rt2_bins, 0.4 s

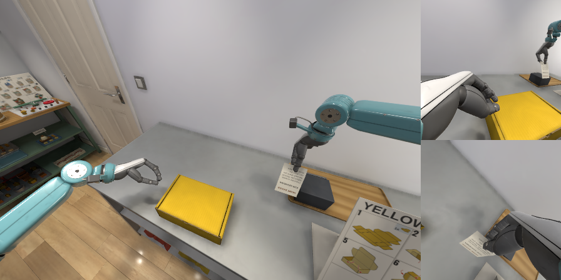R 435 -323 211, -47 23 -85, 76 -37 -52, 0, tips 15 42 124, 21 52 125, 4 54 125. L 443 177 162, -25 -72 -64, -90 42 -12, 2, tips 15 -38 124, 21 -55 125, 4 -56 125. Base. Camera 128 -5 603, 77 -4 -63, -5 -100 0

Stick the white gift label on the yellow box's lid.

0 120 194 128 130 132 129 255 128 128 128 128 128 128 128 128 128 128 128 128 128 128 128 249 128 128 128 128 128 128 128 128 128 128 128 128
